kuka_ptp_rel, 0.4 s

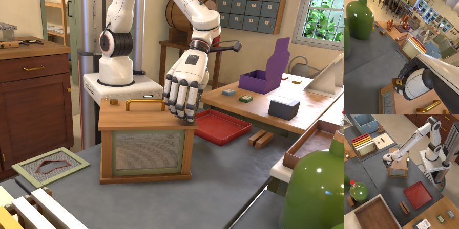R joints -18 12 114 -62 59 84, 605 54 951, -1 1 -100, 61 -79 -1, 16, tips 22 50 175, 30 91 178, 6 84 177, -18 84 172, -39 86 155. Torso joints 496. Base. Camera 1278 -425 1282, -79 48 -38, 49 87 8

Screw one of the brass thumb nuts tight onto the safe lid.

PTP_REL {A1 -0.28, A2 14.47, A3 -20.86, A4 0.80, A5 36.09, A6 13.54}
GRIP(1.5)
SET_thumb({thumb_x -0.3, thumb_y 0.9, thumb_z -0.3})
SET_middle({middle_x 0.0, middle_y -1.1, middle_z -0.5})
